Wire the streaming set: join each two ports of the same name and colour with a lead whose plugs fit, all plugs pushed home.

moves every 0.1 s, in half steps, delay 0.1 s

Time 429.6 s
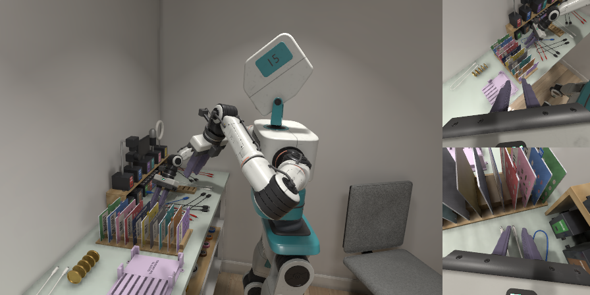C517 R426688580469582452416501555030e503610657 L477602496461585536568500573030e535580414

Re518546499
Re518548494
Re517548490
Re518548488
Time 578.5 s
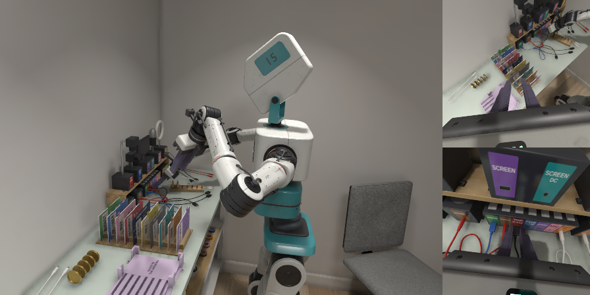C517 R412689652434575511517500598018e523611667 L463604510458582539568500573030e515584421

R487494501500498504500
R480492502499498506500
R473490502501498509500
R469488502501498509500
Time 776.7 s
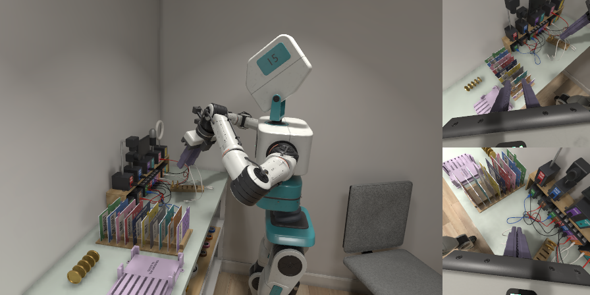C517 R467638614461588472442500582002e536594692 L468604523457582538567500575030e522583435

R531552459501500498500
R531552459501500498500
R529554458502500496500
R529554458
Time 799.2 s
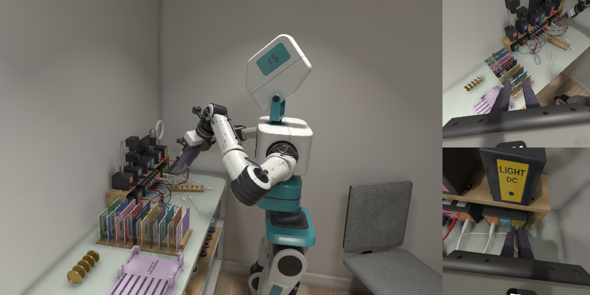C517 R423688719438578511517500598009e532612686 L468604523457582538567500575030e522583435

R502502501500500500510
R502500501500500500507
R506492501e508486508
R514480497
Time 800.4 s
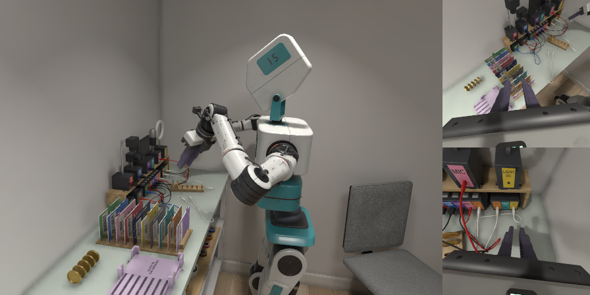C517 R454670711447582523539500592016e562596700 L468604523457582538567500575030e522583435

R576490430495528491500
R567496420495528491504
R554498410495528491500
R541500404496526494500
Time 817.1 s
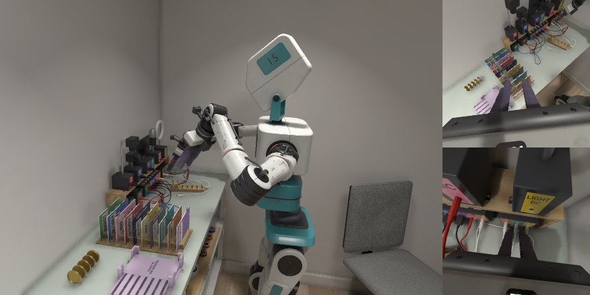C517 R425682710453588508516500599016e525608683 L468604523457582538567500575030e522583435

R576452496499490502500
R587458494499488502500
R592464489499486502500
R588468477497486501500
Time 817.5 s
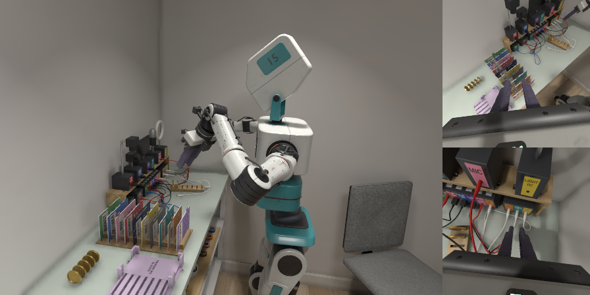C517 R442673709451587505509500600016e546601696 L468604523457582538567500575030e522583435

R582468461497486501503
R571468441499486502500
R559468428499484502504
R545474415499484502500
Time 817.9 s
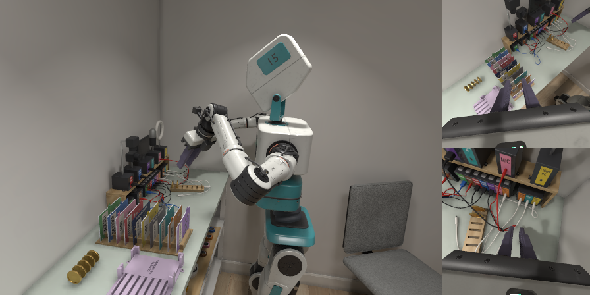C517 R461664697449586499497500600020e569593701 L468604523457582538567500575030e522583435

R531480407499486502500
R518490403499486502500
R506500400498484504500
R492512401498484504500
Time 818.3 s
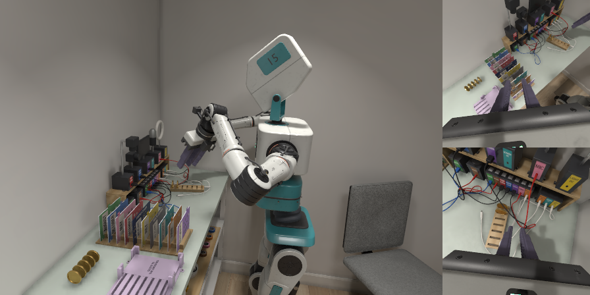C517 R465662679448585494488499599020e573592701 L468604523457582538567500575030e522583435

R481522403497486503500
R473532406497486503500e443520495
R466538411498486504500e437526490
R460544420500486504500e436532488
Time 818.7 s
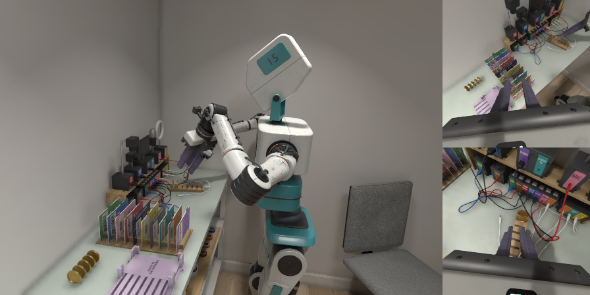C517 R461667658447584487477500597020e564596701 L468604523457582538567500575030e522583435

R462558427498486504500
R464564441498488504500
R471570455499492502500
R481558472
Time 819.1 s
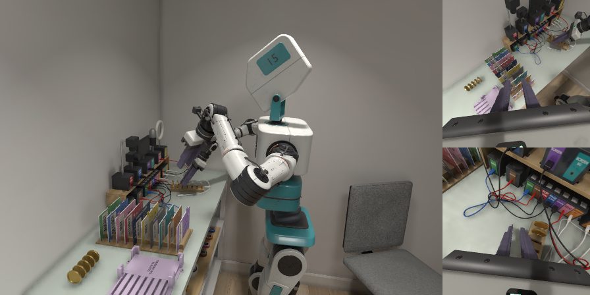C517 R452682642446582481468500595020e548606696 L468604523457582538567500575030e522583435

R490540487
R498520495
hold
hold
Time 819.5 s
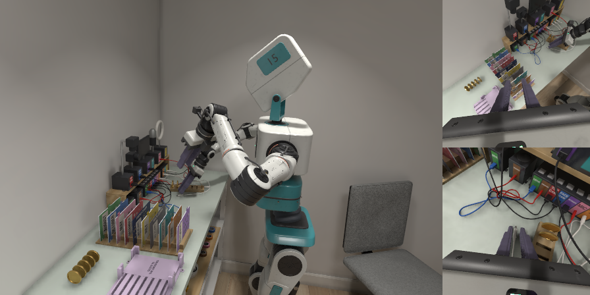C517 R451688640446582481467500595020e545609694 L468604523457582538567500575030e522583435

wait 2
R502504501
R502508501499498502500
R502508501
R502508501
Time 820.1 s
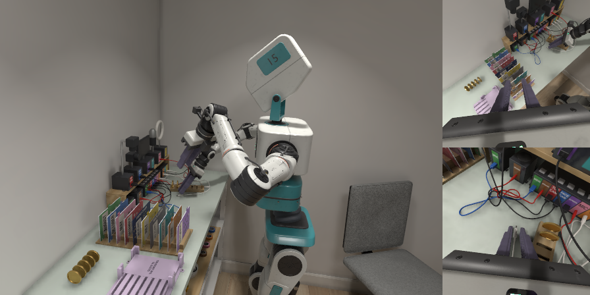C517 R451689640446582480467500594020e546609694 L468604523457582538567500575030e522583435

R500508500
R500508500502498501500
R500506500
R500506500500500500500
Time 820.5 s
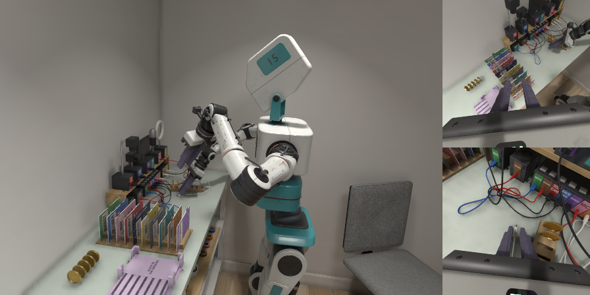C517 R451690640446582480466500594020e546610694 L468604523457582538567500575030e522583435

R500508500
R500508500
R500506500
R500506500
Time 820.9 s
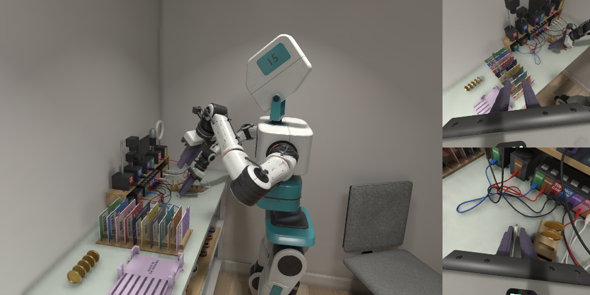C517 R451692640446582480466500594020e546610694 L468604523457582538567500575030e522583435

R500506500
R500508500
R500508500
R500510500
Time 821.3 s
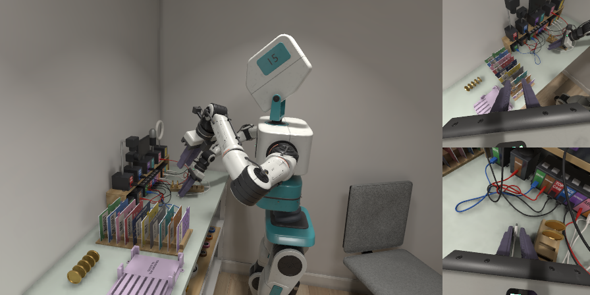C517 R451693640445581480466500594020e546611693 L468604523457582538567500575030e522583435

R500500500
hold
hold
hold
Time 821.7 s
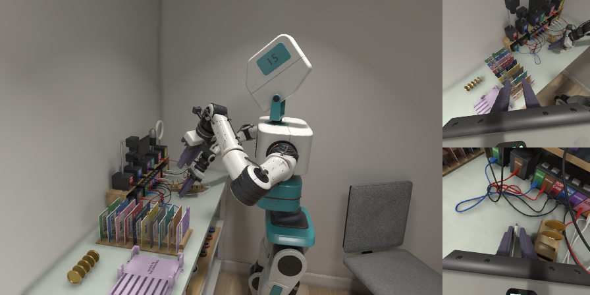C517 R451693640446582480466500594020e546611693 L468604523457582538567500575030e522583435

hold
hold
hold
R502500501500500500480
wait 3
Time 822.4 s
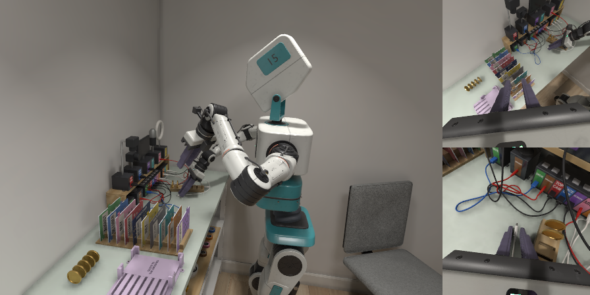C517 R452693640446582480466500594010e546611694 L468604523457582538567500575030e522583435

hold
hold
hold
R503492499
R508482497
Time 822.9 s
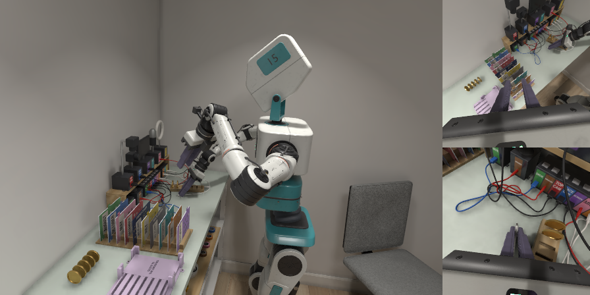C517 R452693640446582480466500594009e546611694 L468604523457582538567500575030e522583435

R527472494500504500500
R550466491500508500500
R569464491501510498500
R579460495501514498500
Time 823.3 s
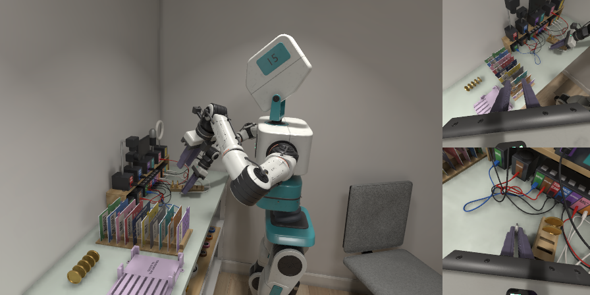C517 R460686638445582483470500595009e553607697 L468604523457582538567500575030e522583435

R564444508500516500500
R537424520500518500500
R509412530499518497500
R484406537498516499500
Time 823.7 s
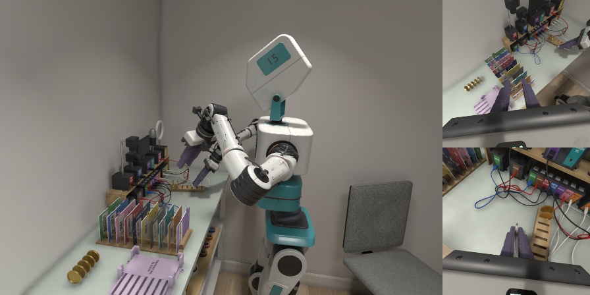C517 R471674640443582489481499598009e561602699 L468604523457582538567500575030e522583435

R464408539500516500500
R451416538502518501500
R433432534499518502500
R419450531499518502500e438502487
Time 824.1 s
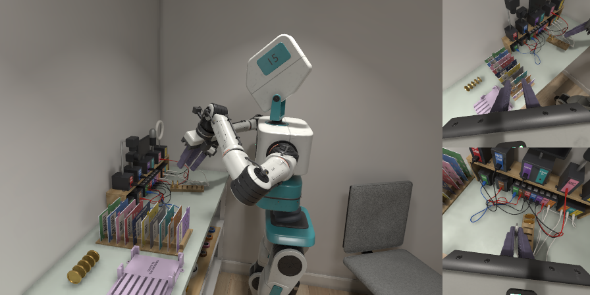C517 R463653649443582497495500600009e557598699 L468604523457582538567500575030e522583435

R408474526501518503500e427504482
R399494522503518503500
R399516518500516504500
R402534515500516504500
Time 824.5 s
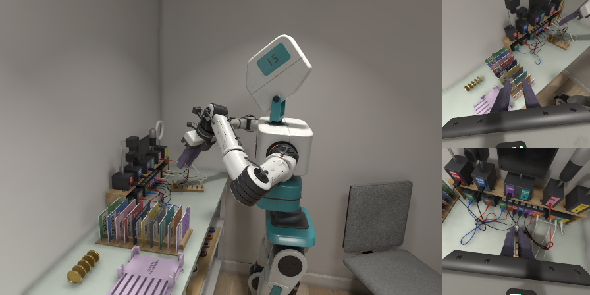C517 R442648655442581505509500600009e540600694 L468604523457582538567500575030e522583435

R407542514501512503500
R414538513501508503500
R433528510
R455516509
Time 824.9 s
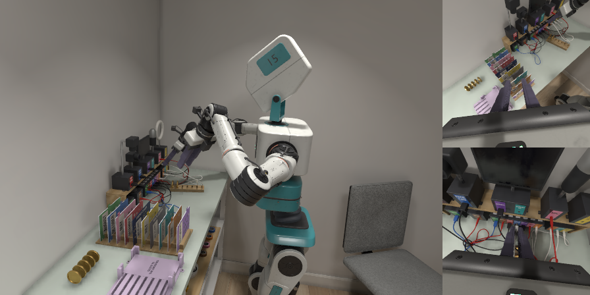C517 R422656658442581510517500599009e527605685 L468604523457582538567500575030e522583435

R479508504
hold
R500500500
hold
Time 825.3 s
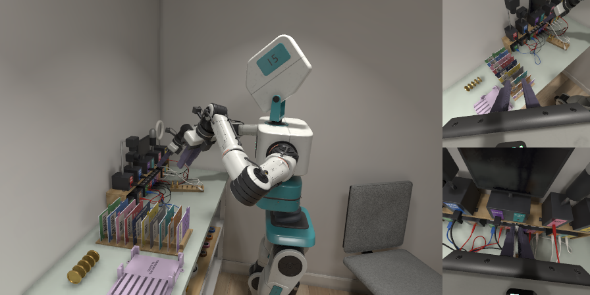C517 R418658658441580510517500599009e526605684 L468604523457582538567500575030e522583435

hold
hold
R495502502
R487502505
R482500506499500502500
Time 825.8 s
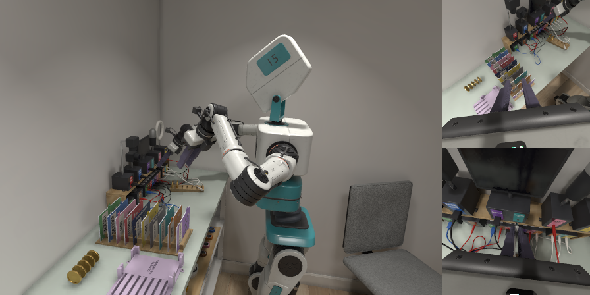C517 R417658659441580510516500599009e525606683 L468604523457582538567500575030e522583435

R481500505
R481500505501500503500
R481498505502500505500
R476496505
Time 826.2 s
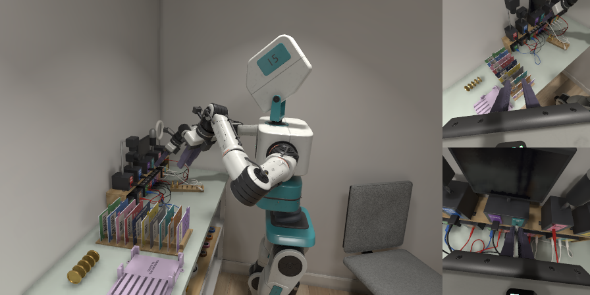C517 R414658660441580510516500599009e523606682 L468604523457582538567500575030e522583435

R471494507501500507500
R468492508502500510500
R468492508502500512500e497498497
R475494507501500509500e500494500
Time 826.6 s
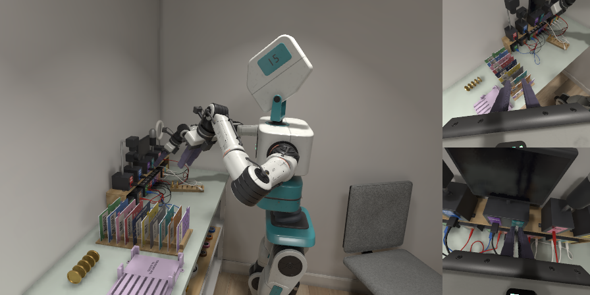C517 R413658660440580510516500599009e522606681 L469604523457582538567500575030e522583435

R485496504500500504500
R497500503501500503500
R504502500500500500500
R504502500501500498500
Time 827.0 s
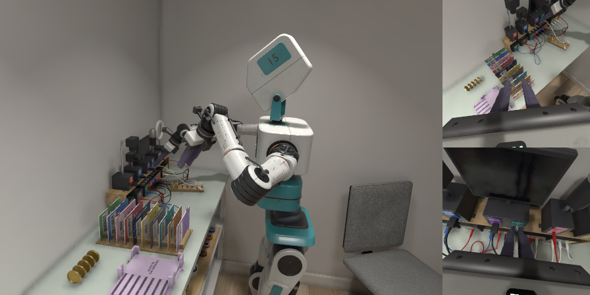C517 R413658660440580510516500599009e523605682 L468604523457582538567500575030e522583435

hold
hold
R503502499500500500510
R500500500500500500506
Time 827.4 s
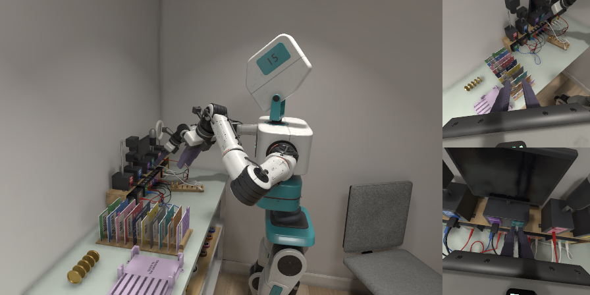C517 R413658660440580510516500599009e523605682 L468604523457582538567500575030e522583435

R507492499
R516482498
R528470497499496497500
R539466495500490496500
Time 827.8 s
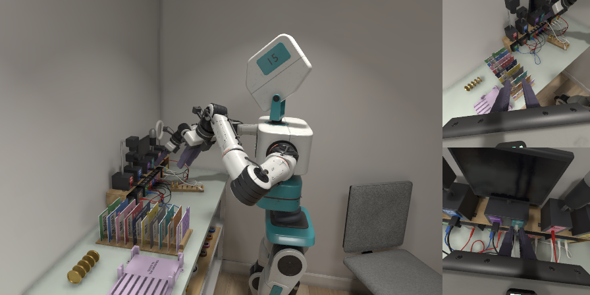C517 R414656660440580510516500599015e524604683 L468604523457582538567500575030e522583435

R544474493499482491500
R544488495498474488500
R538496497499468487500
R534502497500466485500
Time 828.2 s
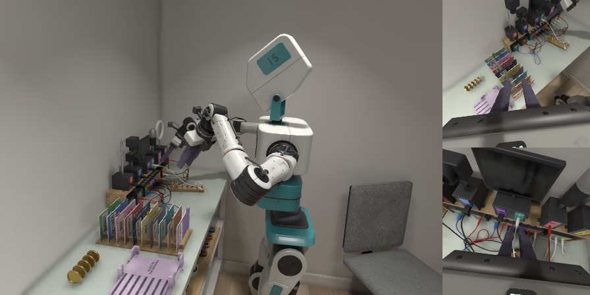C517 R424650658444583502503500600015e530601688 L468604523457582538567500575030e522583435

R532506501502466486500
R534508502502464486500
R533506503504464486500
R533506503506464487500
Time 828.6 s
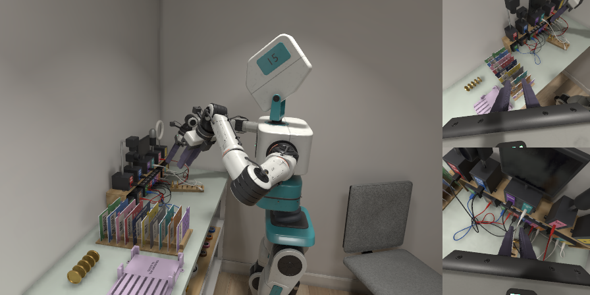C517 R431651658455588489477500597015e532600690 L468604523457582538567500575030e522583435

R533508503505466489500
R535510504504466491503
R535510504504464491500
R536510502506462492500e503492503
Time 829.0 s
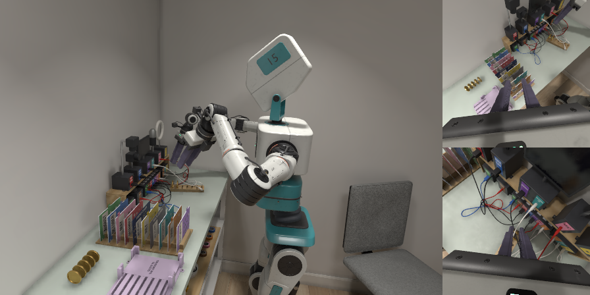C517 R439653659466592482452500588015e534600690 L468604523457582538567500575030e522583435

R534508502505462493500
R534508502504464495500
R534510502504464495500
R534510502503464497500
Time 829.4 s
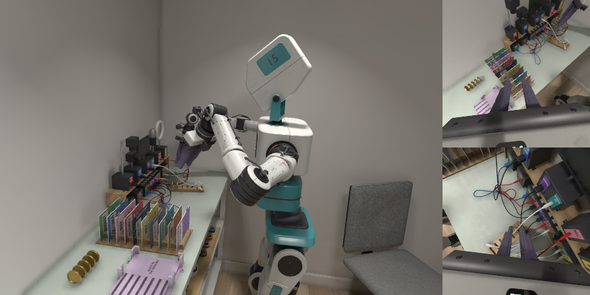C517 R446655660477594477429500570018e535599691 L468604523457582538567500575030e522583435

R534510502501464498500
R534512502501462498503
R533512499500462500500
R531512498497462501500
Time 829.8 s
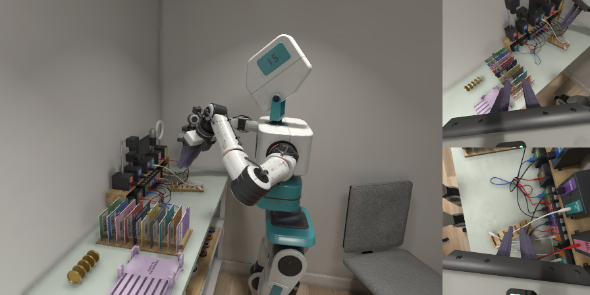C517 R455658660486595472410500544018e538600693 L468604523457582538567500575030e522583435

R533512499496462500500
R531514498496464500500
R529516497493464501500
R529520497491464501500
